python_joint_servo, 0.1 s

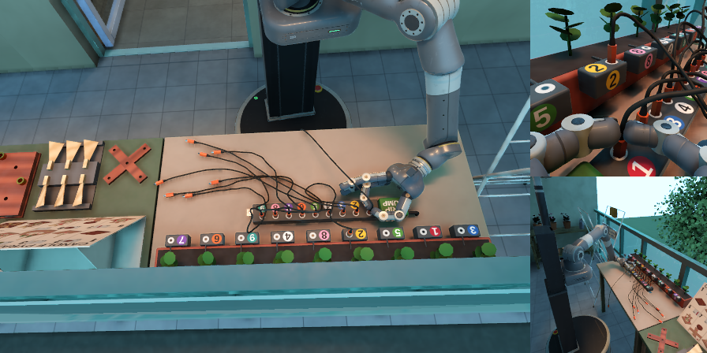R joints -36 74 -1 81 129 -96 93, 680 104 60, 51 -84 -21, -86 -52 0, 0, tips 0 -10 156, 30 99 174, 0 13 158, -30 96 175. Torso joints 742. Base. Camera 961 -172 1009, -42 0 -91, 13 99 -7
arm.servo_j([-0.628, 1.292, -0.025, 1.410, 2.245, -1.667, 1.628])
arm.gripper.move(0.000)
arm.move_thumb(0.000, -0.010, 0.156)
arm.move_index(0.030, 0.099, 0.174)
arm.move_middle(0.000, 0.013, 0.158)
arm.move_ring(-0.030, 0.096, 0.175)
torso.move(0.742)
base.move(0.000, 0.000, 0.000)

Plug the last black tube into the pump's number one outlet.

arm.servo_j([-0.628, 1.295, -0.026, 1.409, 2.244, -1.666, 1.628])
arm.gripper.move(0.016)
arm.move_thumb(0.000, -0.024, 0.159)
arm.move_index(0.030, 0.120, 0.160)
arm.move_middle(0.000, 0.021, 0.160)
arm.move_ring(-0.030, 0.119, 0.161)
